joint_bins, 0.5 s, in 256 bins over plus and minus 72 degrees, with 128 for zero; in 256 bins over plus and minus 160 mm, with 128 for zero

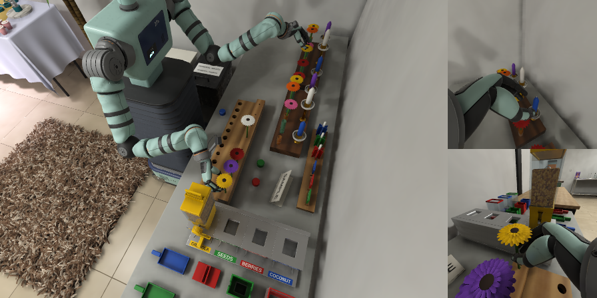R joints 13 29 -6 110 13 -100 150, 517 -404 120, 71 0 -70, 0 -100 0, 10, tips 13 27 104, 18 51 106, 3 50 106. L joints 54 -12 28 88 -25 -88 109, 660 283 259, 71 -6 -70, -7 -100 0, 29, tips 12 -19 105, 18 -60 106, 3 -60 105. Torso joints 261. Base. Camera 693 -711 898, -25 49 -84, 94 35 -7

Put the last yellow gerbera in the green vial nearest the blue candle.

129 128 128 126 127 129 128 0 128 132 127 128 124 128 128 124 128 128 128 128 128 128 128 128 91 128 128 128 128 128 128 128 128 128 128 128 128 128
